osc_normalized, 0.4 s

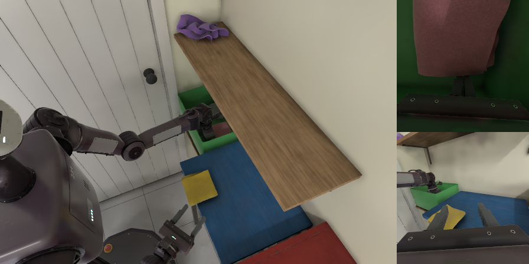R 399 -61 938, 84 54 -9, 54 -84 0, 64. L 617 326 746, 5 -10 -99, 0 -100 10, 3. Base. Camera 335 -364 1800, 20 58 -79, 93 -38 -5

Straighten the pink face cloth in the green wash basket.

[0.000, 0.000, 0.000, 0.000, 0.000, 0.000, -0.16, -0.010, -0.033, 0.012, -0.083, 0.001, -0.001, 1.00, 0.000, 0.000, 0.000]
